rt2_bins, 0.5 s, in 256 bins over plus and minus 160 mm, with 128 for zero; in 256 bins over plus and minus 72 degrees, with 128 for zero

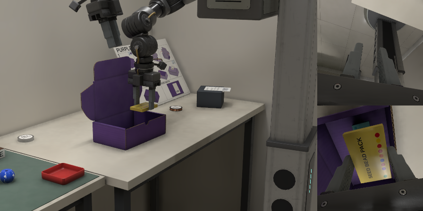R 415 -69 117, 0 0 -100, -98 19 0, 54. L 363 218 371, -31 0 -95, 0 -100 0, 25. Base. Camera -333 1409 540, 41 -88 -25, -91 -42 0

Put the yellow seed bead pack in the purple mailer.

0 138 126 101 128 128 128 137 128 128 128 128 128 128 197 128 128 128
